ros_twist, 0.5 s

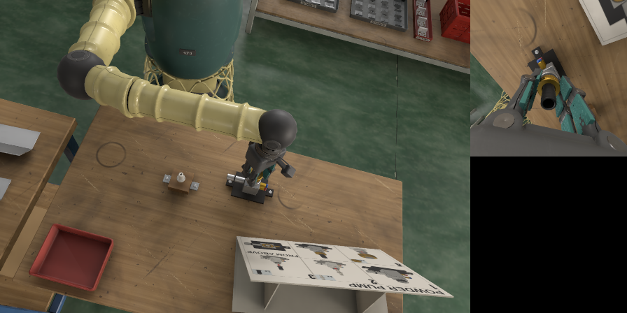R 725 220 109, 0 0 -100, 52 -85 0, 34. Base. Camera 1119 48 964, -45 12 -88, -1 99 14

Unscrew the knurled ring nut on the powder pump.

twist: {linear: {x: 0.000, y: 0.000, z: 0.000}, angular: {x: 0.00, y: 0.00, z: 0.00}}
gripper: {position: 0.054}
cmd_vel: {linear: {x: 0.000, y: 0.000}, angular: {z: 0.000}}
